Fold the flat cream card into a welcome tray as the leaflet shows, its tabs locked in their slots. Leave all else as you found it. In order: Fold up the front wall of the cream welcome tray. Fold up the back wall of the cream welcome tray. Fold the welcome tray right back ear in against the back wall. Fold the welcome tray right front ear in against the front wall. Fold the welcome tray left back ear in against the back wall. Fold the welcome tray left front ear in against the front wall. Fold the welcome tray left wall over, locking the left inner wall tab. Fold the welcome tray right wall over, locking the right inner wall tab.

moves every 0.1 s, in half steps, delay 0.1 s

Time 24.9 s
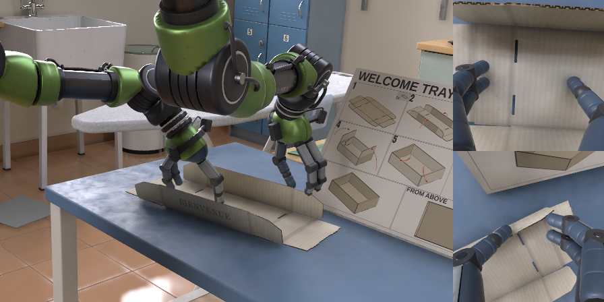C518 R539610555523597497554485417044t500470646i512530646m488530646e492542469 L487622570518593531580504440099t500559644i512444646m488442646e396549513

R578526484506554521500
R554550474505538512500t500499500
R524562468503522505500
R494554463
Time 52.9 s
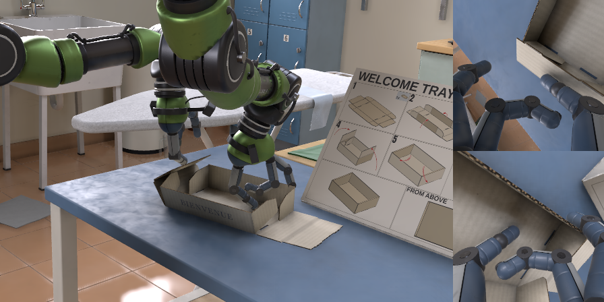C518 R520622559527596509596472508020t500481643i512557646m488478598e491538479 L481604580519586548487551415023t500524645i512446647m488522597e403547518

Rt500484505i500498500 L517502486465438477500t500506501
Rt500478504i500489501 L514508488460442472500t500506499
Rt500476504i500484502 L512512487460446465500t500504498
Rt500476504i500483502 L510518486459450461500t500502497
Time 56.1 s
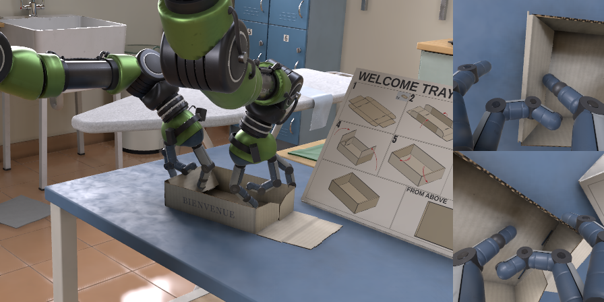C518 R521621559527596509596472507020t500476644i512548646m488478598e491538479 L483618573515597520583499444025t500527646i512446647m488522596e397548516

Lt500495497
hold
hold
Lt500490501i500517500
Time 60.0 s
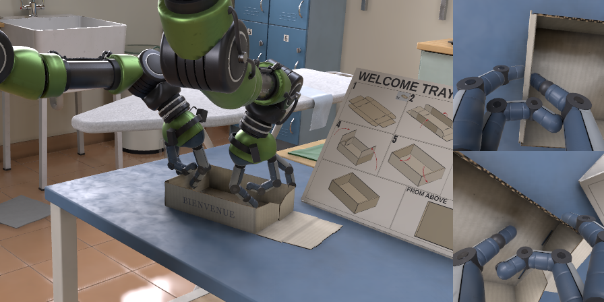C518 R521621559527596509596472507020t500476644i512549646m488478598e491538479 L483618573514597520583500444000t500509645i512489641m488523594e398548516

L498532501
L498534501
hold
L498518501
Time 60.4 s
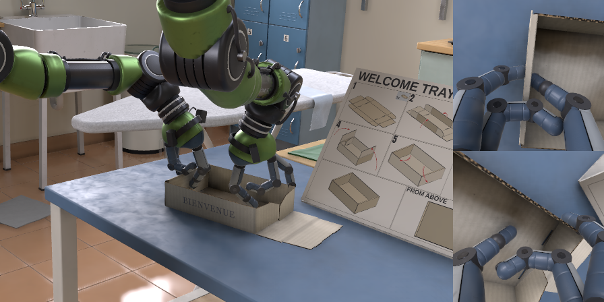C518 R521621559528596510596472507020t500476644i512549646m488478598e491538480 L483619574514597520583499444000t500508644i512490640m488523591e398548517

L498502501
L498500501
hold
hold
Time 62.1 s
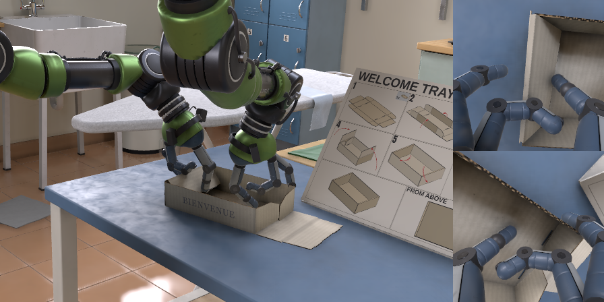C518 R521621559527596509596472507020t500476644i512549646m488478598e491538479 L483618574514597520583500444025t500536647i512467640m488522593e398548516

Lt500478493
hold
Lt500497498
Lt500511503
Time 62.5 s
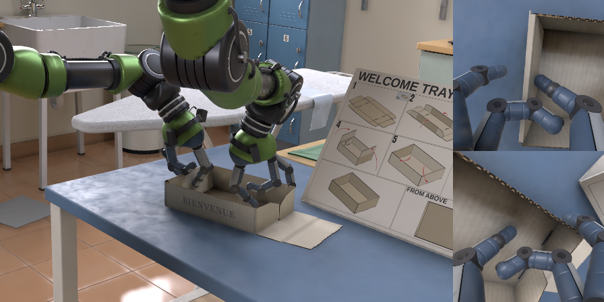C518 R521621559527596509596472507020t500476644i512548646m488478598e491538479 L483618574514597520583500444002t500514642i512467640m488522593e398548516

Lt500523505
hold
Lt500504501
hold
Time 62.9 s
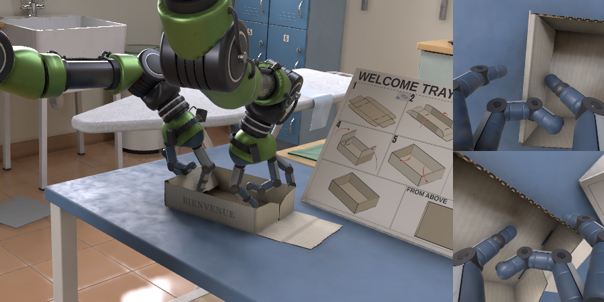C518 R521621559527596509596472507020t500476644i512549646m488478598e491538479 L483618574514597520583500444021t500533646i512467640m488522593e398548516

Lt500492499
Lt500490498
Lt500489498
Lt500491498
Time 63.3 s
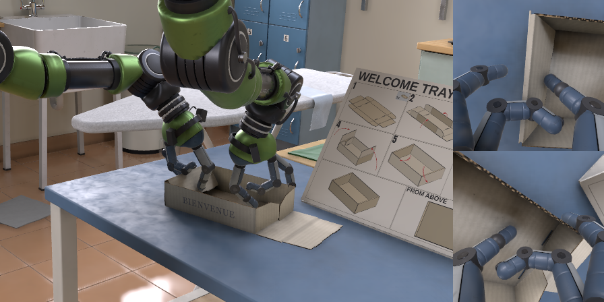C518 R521621559527596509596472507020t500476644i512548646m488478598e491538479 L483618574514597520583500444016t500527645i512467640m488522593e398548516

Lt500496500
Lt500503501
Lt500509502
Lt500488500i500506503
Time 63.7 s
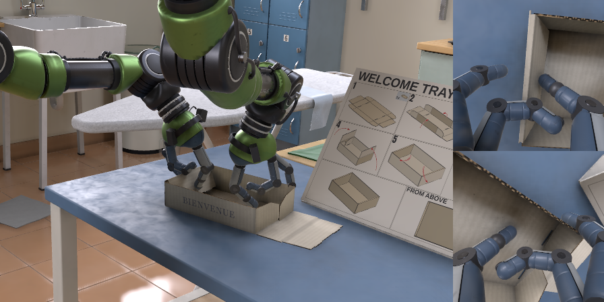C518 R521621559527596509596472507020t500476644i512548646m488478598e491538479 L483618574514597520583500444010t500522645i512467640m488522593e398548516

Lt500482496i500508502
Lt500483496i500509501
Lt500493498i500511499m500499502
Lt500498500i500511499m500499503
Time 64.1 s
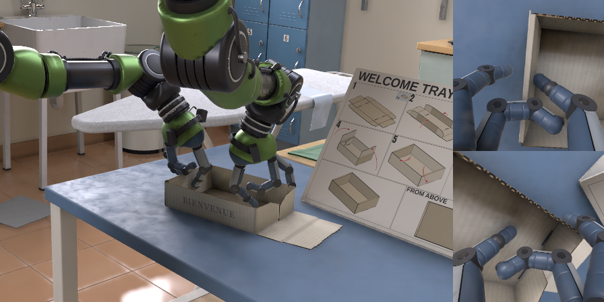C518 R521621559527596509596472507020t500476644i512548646m488478598e491538479 L483618573514597520583500444000t500513644i512474642m488522593e398548516

Li500511499
Lt500498499i500511498
Lt500497499i500511497
hold
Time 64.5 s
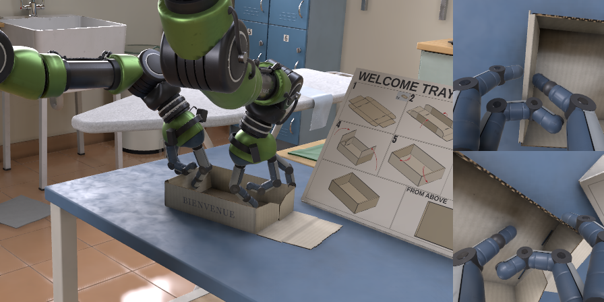C518 R521621559527596509596472507020t500476644i512548646m488478598e491538479 L483618573514597520583500444000t500513645i512487640m488522593e398548516

Li500512496
Li500511496
hold
hold
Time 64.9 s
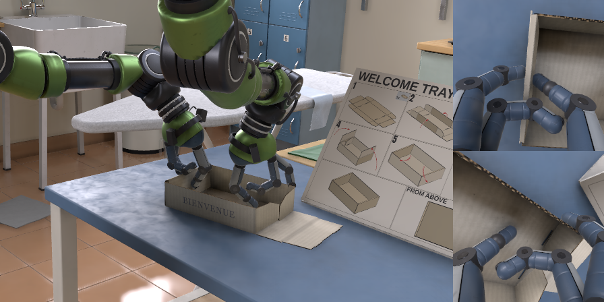C518 R521621559527596509596472507020t500476644i512549646m488478598e491538479 L483618574514597520583500444000t500513645i512490640m488522593e398548516

L500502500505498510500
L502502499513494519500
L504502499518494524500
L504502499519492527500
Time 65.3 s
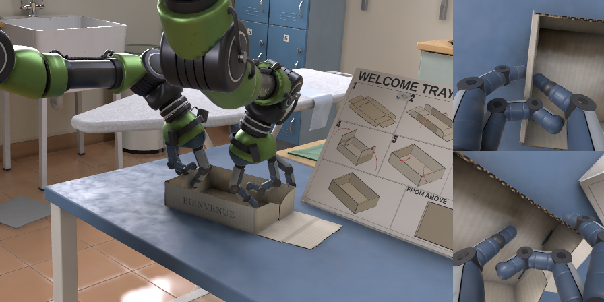C518 R521621559527596509596472507020t500476644i512549646m488478598e491538479 L483618574508597523584506445000t500513645i512491640m488522593e398548516

L504502499519492527500
L504502499517492526500
L502502499513496519500
hold
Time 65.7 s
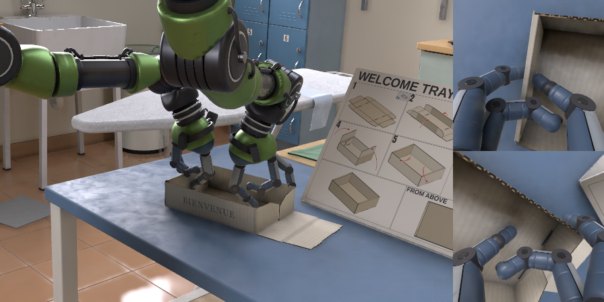C518 R521621559527596509596472507020t500476644i512549646m488478598e491538479 L483618574492594534584525451000t500513645i512491640m488521594e402547517

hold
hold
L502510501
L501518502
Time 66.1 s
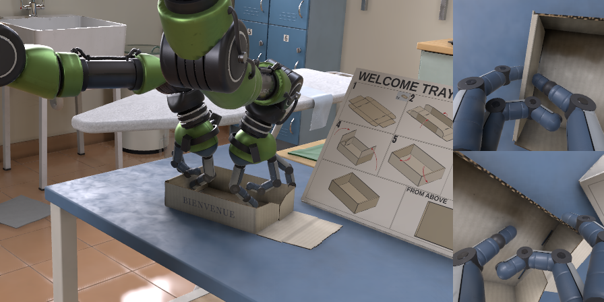C518 R521621559527596509596472507020t500476644i512549646m488478598e491538479 L483618574488592537583530453000t500513645i512491640m488521595e403547517

L499524502
L499528504t500499500
L496530505
L496532505
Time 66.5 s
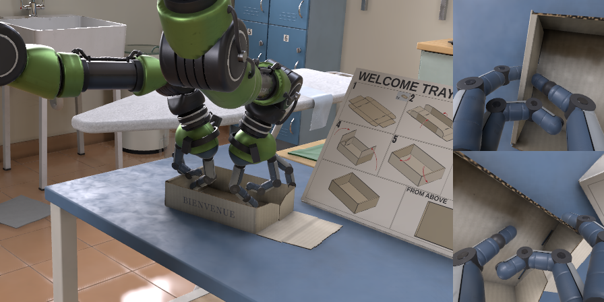C518 R521621559528596510596472507020t500476644i512549646m488478598e491538479 L483619574488592537583530453000t500512644i512490640m488522592e404547517

hold
hold
hold
Lt500512500i500492500m500499501
Lt500509498i500493498
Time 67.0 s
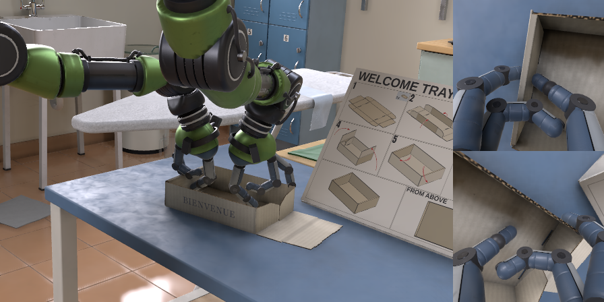C518 R521621559528596510596472507020t500476644i512549646m488478598e491538480 L483619574488592536583530453000t500512645i512490640m488522590e404547518

Lt500510498i500493498
Lt500506500i500492499
Lt500503501i500489501
Li500488502
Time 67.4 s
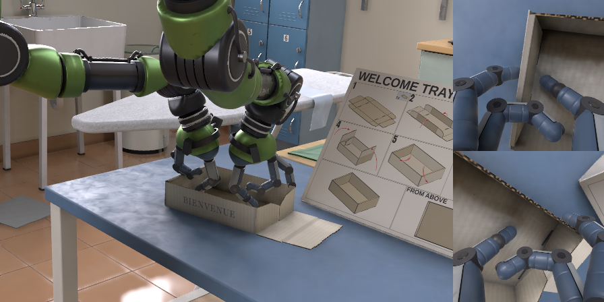C518 R521621559527596510596472507020t500476644i512549646m488478598e491538479 L484620574488592536583530452005t500524643i512483638m488520587e405547518

Lt500499501i500488502
Li500490501
hold
Li500497500
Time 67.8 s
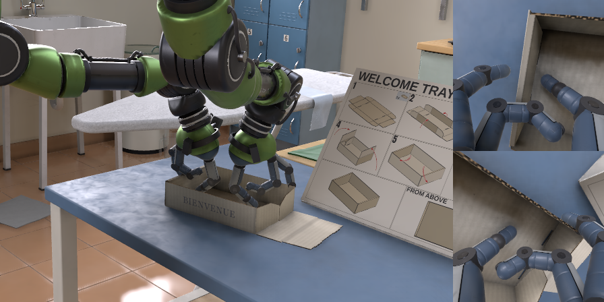C518 R521621559527596510596472507020t500476644i512549646m488478598e491538479 L484620574488592536583530452013t500524645i512469640m488520587e405547518

hold
hold
L496504501
L496484499
L496480499
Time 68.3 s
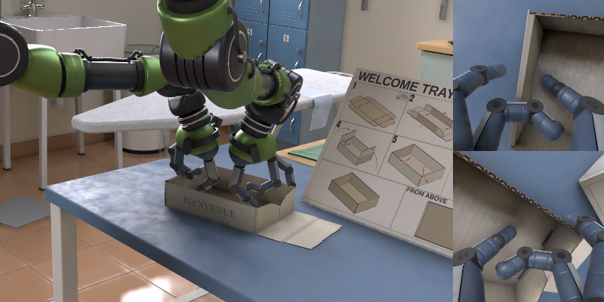C518 R521621559527596510596472507020t500476644i512549646m488478598e491538479 L483620574487592536583530452014t500524645i512466640m488520589e404547518

Lm500500501
Lt500501500i500501503
Li500504503
Lt500501501i500504503
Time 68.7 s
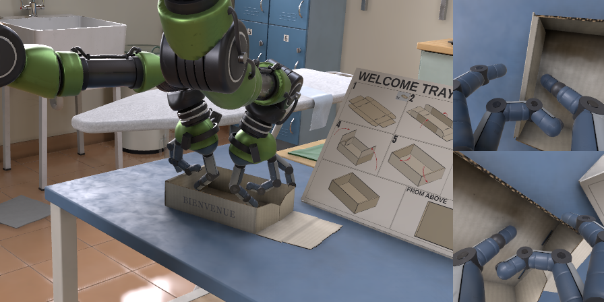C518 R521621559527596509596472507020t500476644i512548646m488478598e491538479 L483617574488592537583530452014t500524645i512466642m488521591e403547517

R497522495 L500498500499500498500t500501501i500502503
R497498495 L499484502490504485500i500500503
R497468495 L500468500479506471500i500498502
R502434494t500500502i500509500 L506458493477500464500i500499501
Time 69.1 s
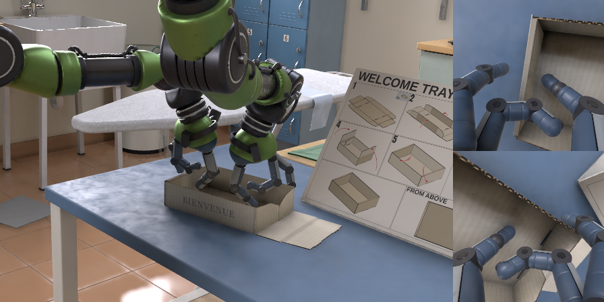C518 R521620559527596509596472507024t500471645i512546647m488478598e491538479 L483616574493594534583524451014t500525646i512468646m488521591e402548516

R511408491502500494500t500511500i500511500 L513456483479492467500
R536410471503492488500t500512499i500508500 L525468472483482474500
R558432446503482482500t500504499 L535480467485476481500
R579460425503474476500 L542498463491476489500
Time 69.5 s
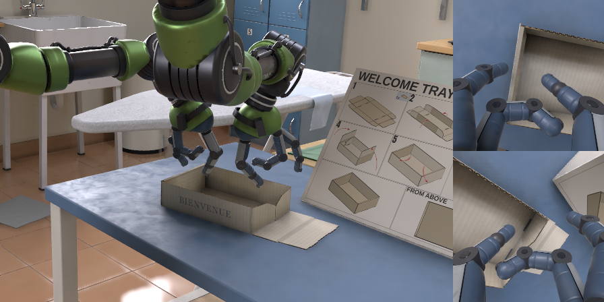C518 R524606556531594511594468510025t500474646i512555647m488478598e489541474 L487609571509597522589502454015t500525646i512467646m488521591e397548515

R586482413502464471500 L544514463494478492500
R583504412500452471500 L538532470
R571518417496440472500 L525546478
R556526431493432475500 L514550488500498500500
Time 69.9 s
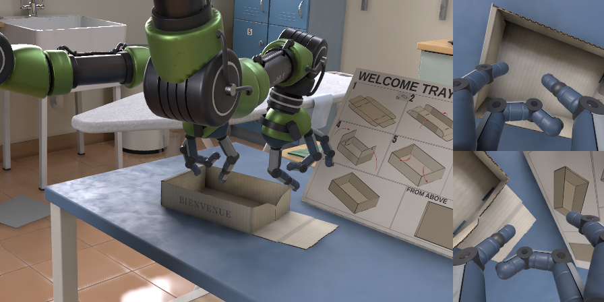C518 R540603542542588522583453530025t500474646i512555647m488478598e487545462 L494612565511598519593496465015t500525646i512467646m488521591e398548514

R543530448492426479500 L509552492
R534528464492424485500 L504548495
R526528474491424489500 L499546496
R522526482490424493500 L497538495
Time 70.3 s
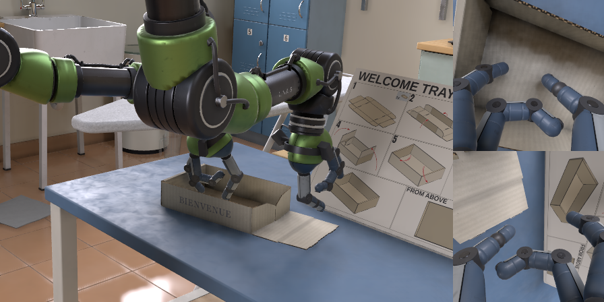C518 R548608534538585537556447564025t500474646i512555647m488478598e485547455 L496621564511598519594497465015t500525646i512467646m488521591e401548515

R519528487489426495500 L495532494
R515536492491436495500 Lt500503501
R512542495493450496500 L491528495t500505502i500501501
R506534500495468496500 Lt500507502i500501502
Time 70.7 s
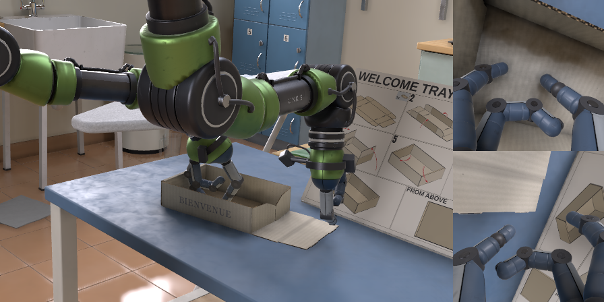C518 R550614531523586545522450584025t500474646i512555647m488478598e487547455 L496623563513597520594495465013t500524644i512467646m488521591e402547516

R504516501 Lt500509503i500502503
R502504501498496499500 Lt500511504i500504503
Lt500511504
Lt500512504i500502502
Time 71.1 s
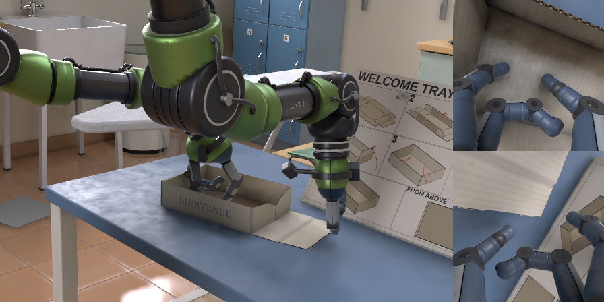C518 R551617531520587546512451586025t500474646i512555647m488478598e488546456 L496623564512597520594496465013t500525646i512469647m488521591e401548515

hold
hold
hold
hold
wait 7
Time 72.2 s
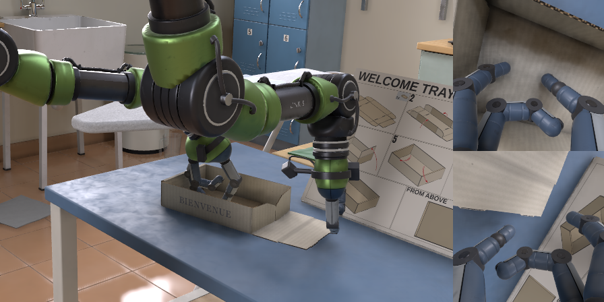C518 R551617531520587546513451586025t500474646i512555647m488478598e488546456 L496622564513597520594495465013t500525646i512469648m488521591e401548515

hold
R503502503
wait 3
R494516500
R487528500
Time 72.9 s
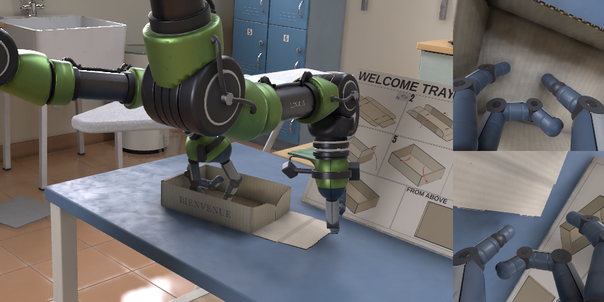C518 R551617531520587546513451586025t500474646i512555647m488478598e488546456 L496622564513597520594495465013t500525646i512469648m488521591e401548515

R482528503
R486514506
R487506509t500499500
R486504511t500497500
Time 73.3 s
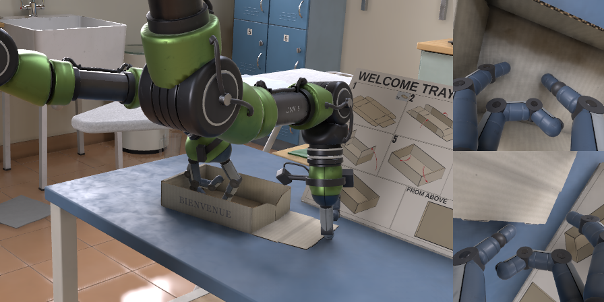C518 R548620532520587546513451586024t500476645i512555647m488478598e487546456 L496622564513597520594495465013t500525646i512469648m488521591e401548515

R489504509t500496500
R489502507t500495501
R490496505
R490490505
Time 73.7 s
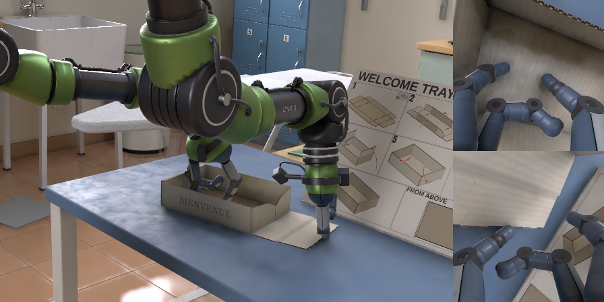C518 R547620533521587546512451587026t500474645i512555647m488478598e487546456 L496622563512597520594495465013t500524646i512469648m488521591e401548515

R488482507t500499501
R483476508t500502500
R478474510t500506499
R473474513t500509498
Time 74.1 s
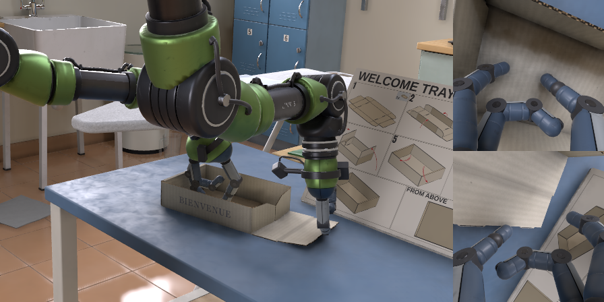C518 R547617533521586546512451587029t500471647i512555647m488478598e486547455 L496622563512597520594495465013t500524646i512468648m488521591e401548515

R470478518t500512497
R469482520t500512496
R475492520
R492500514t500503500
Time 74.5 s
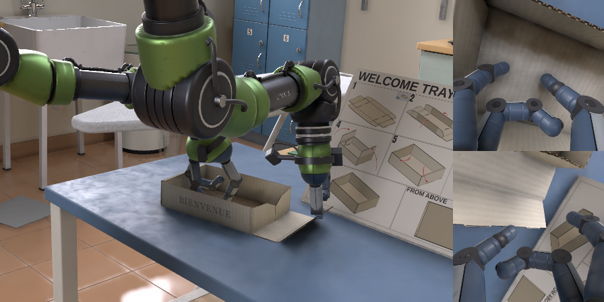C518 R543611535521587545512452587020t500479644i512555647m488478598e485547455 L496622563512597521594495465013t500524646i512468648m488521591e401548515

R520502497t500494504
R543502482t500487505
R553518476t500482505
R549532477t500482503
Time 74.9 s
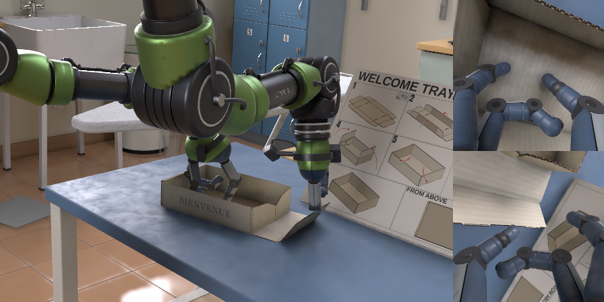C518 R544611535520587546512452587022t500477646i512555647m488478598e486547455 L496622564513597520594495465013t500525647i512470648m488521591e401548515

R531530486t500498500
R516518494t500507498
Rt500510498
Rt500506498
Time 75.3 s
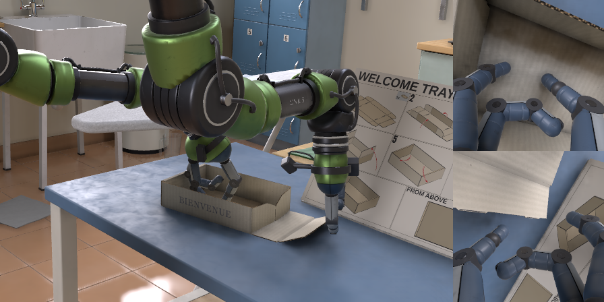C518 R550615532519587546512451586032t500468647i512555647m488478598e488546456 L496622564513597520594495465013t500525647i512469648m488521591e401548515

Rt500503499
R502504501
R499518502
R496532505
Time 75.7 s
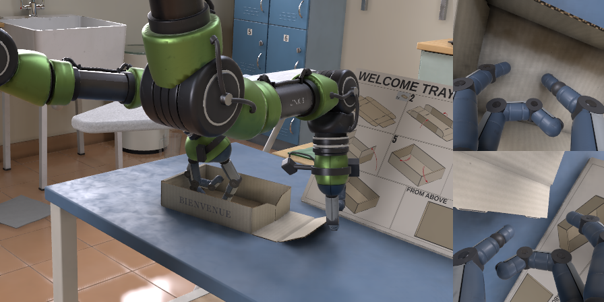C518 R551615532520587546513451586026t500474646i512555647m488478598e488546456 L496622564513597520594495465013t500525647i512469648m488521591e401548515

R489532509
R483520514
R479498515
R478480517
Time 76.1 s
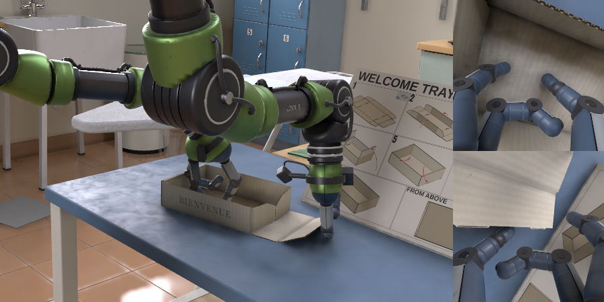C518 R548620533520587546513451587025t500474646i512555647m488478598e488546456 L496622564513597520594495465013t500525647i512469648m488521591e401548515

R478468517
R475462520501504502500
R470458524508516509500t500501500
R464456529512532514500
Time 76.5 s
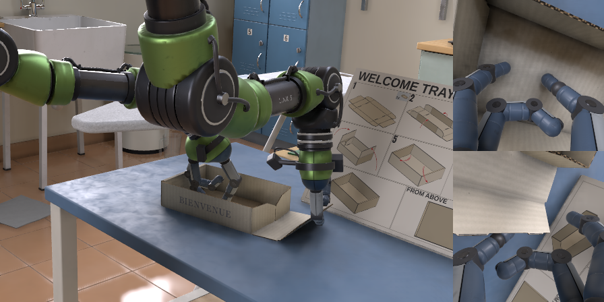C518 R544614536520587546514451586026t500474646i512555647m488478598e486546456 L496622564513597520594495465013t500525647i512469648m488521591e401548515

R462462530516548517500
R460468530518562518500t500502500
R460478528516570517500t500502499
R463484527512572514500
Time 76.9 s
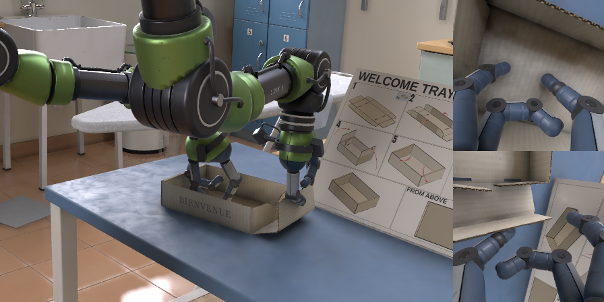C518 R537607541526584547543446572025t500475646i512555647m488478598e485547455 L496622564513597520594495465013t500525647i512469648m488521591e401548515

R468490524506574514500
R470492522501574517500t500499500
R476494518499572523500t500496501
R479496515502568530500t500494502
